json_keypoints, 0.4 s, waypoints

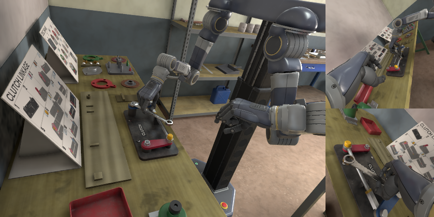R 470 18 58, 4 7 -100, 82 56 7, 6, tips 18 31 107, 19 60 108, 6 45 63, -10 43 56, -22 41 51. L 352 330 209, 26 -39 -88, -50 73 -47, 13, tips 15 -27 124, 16 -66 125, 6 -43 74, -10 -40 66, -21 -39 60. Base. Camera 741 694 527, -38 -77 -51, -92 36 15
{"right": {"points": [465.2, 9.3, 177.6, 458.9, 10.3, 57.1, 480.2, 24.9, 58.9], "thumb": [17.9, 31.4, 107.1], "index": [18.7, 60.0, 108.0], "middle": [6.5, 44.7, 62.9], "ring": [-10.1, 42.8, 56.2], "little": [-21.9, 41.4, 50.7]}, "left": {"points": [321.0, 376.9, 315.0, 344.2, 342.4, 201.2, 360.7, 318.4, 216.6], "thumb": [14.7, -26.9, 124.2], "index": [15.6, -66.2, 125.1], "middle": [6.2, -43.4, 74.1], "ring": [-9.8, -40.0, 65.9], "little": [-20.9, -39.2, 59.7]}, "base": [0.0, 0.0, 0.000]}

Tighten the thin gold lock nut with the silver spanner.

{"right": {"points": [468.1, 10.7, 178.7, 464.8, 14.1, 58.4, 481.8, 24.7, 59.9], "thumb": [17.5, 36.1, 105.0], "index": [19.9, 52.7, 103.6], "middle": [6.5, 44.2, 63.1], "ring": [-10.6, 42.3, 55.8], "little": [-21.5, 41.5, 50.6]}, "left": {"points": [320.8, 377.1, 314.9, 344.1, 342.6, 201.2, 360.5, 318.7, 216.5], "thumb": [14.8, -26.8, 124.2], "index": [15.4, -66.5, 125.2], "middle": [5.7, -43.6, 74.3], "ring": [-9.8, -40.0, 65.5], "little": [-21.4, -39.3, 58.9]}, "base": [0.1, 0.0, 0.000]}
